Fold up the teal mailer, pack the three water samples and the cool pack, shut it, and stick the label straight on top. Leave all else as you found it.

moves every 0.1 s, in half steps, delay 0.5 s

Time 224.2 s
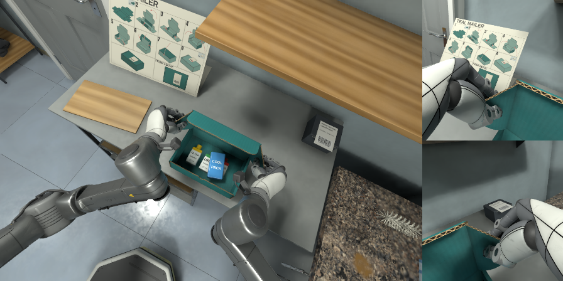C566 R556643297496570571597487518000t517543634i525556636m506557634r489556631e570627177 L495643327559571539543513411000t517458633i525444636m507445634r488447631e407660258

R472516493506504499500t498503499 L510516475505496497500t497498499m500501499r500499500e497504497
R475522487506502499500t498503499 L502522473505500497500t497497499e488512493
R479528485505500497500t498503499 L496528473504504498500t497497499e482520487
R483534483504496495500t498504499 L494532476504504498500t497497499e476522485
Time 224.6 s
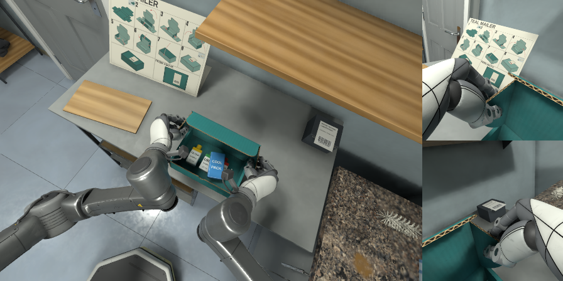C566 R551643296504568573599487507000t517543634i526561637m506558634r489554630e566631182 L497643323556568547555512417000t517458634i526439637m506443636r488449630e410659258

R486536483504494495500t499504499 L494536479506504499500t497497499r500499501
R487538484505494497500t499504499 L491538482507506498500t497496499
R489538485508496496500t499505499 L493538484509506495500t498496499e472530474
R492528491508496496500t499505499 L496528489508504496500t498496499r500501500e484524476
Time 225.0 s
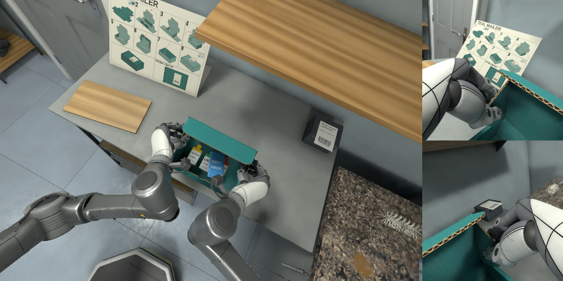C566 R548645294507564576599487502003t517541635i526563638m506559635r489555631e564636182 L497645319556564553559514420004t517460634i526437638m506443635r488449630e410660257

R495514496t499505499 Lt498495499e496512486
Rt499505498 L501504496t498495499
Rt499504498 Lt498495499
Rt500504499 Lt498495498r500501500
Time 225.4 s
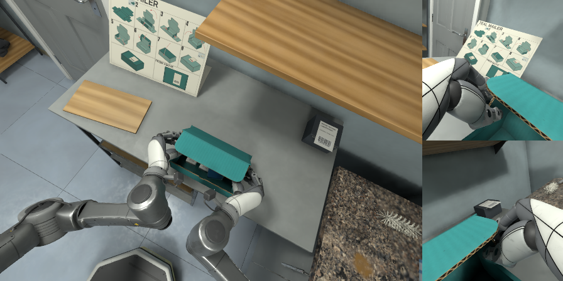C566 R546652289509559580598483502004t517540635i526563638m506559635r489555631e564640177 L494652314558559555558517420005t517461635i527437638m506444635r488447631e404665253

Rt500504499i499491497 Lt498495498
Rt500502500i499496499 Lt499491496i497514495m500501499r500502499
Rt500501500i500501500 Lt499490497m500502499
Rt500499500m500501500r500501500 Lt499491497
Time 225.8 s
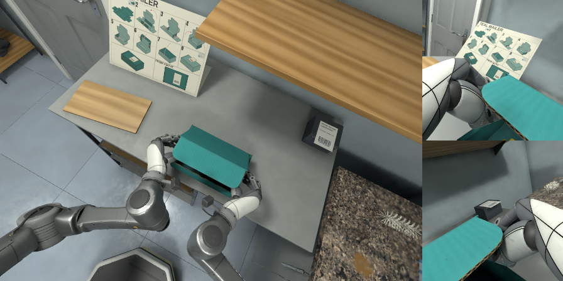C566 R545655288509557582598481503004t517541635i526562638m506559635r489555631e563643174 L494655313559557557558519421004t517461635i526438638m506444635r488448631e401669250

Ri499500500m500502500r500502500 Lt499491498
R496500502t500498500i499499500m500502500 Lt499492497i497514495
Rt500497500i499501499m500503500r500503500 Lt499491497
Rt499495499i500507499m500506500r500507500 Lt499492497
Rt499492499i499510498m500509500r500508500 Lt499492497
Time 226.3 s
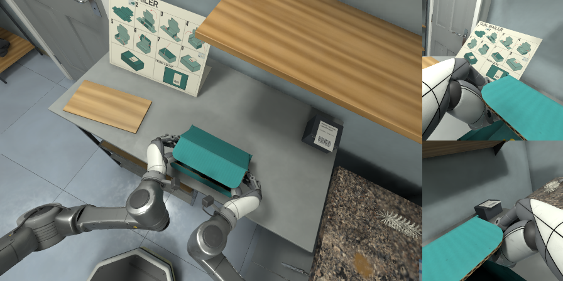C566 R545655288509557582598481503005t517540635i526564638m506559635r489555631e563643174 L494655313559557557558519421003t517461634i526438637m506445634r488450631e401669250

Rt498491499i499508496m500511500r500509500 Lt499492497
Rt498490500i499507497m500511501r500510500 Lt500491497
Rt498489500i500505499m500511500r500510500 Lt500491498
Rt498489500i500507501m500511500r500511500 Lt500491498
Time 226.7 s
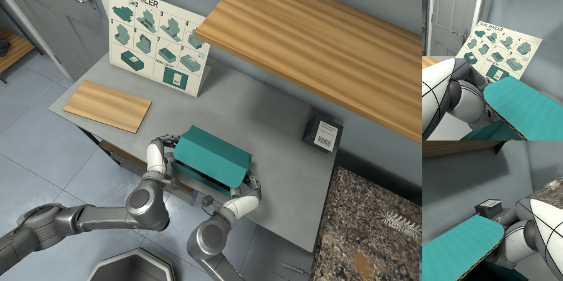C566 R545655288508557582598481503010t516538635i526567638m506561635r489558631e563643174 L493655313560557557558519421002t517460634i527439637m506445634r488450630e401669250

Rr500512500 Lt500491497i496514495
Lt500491497
Rt500499500m500501500 Lt500491497
R497498497 Lt500491497
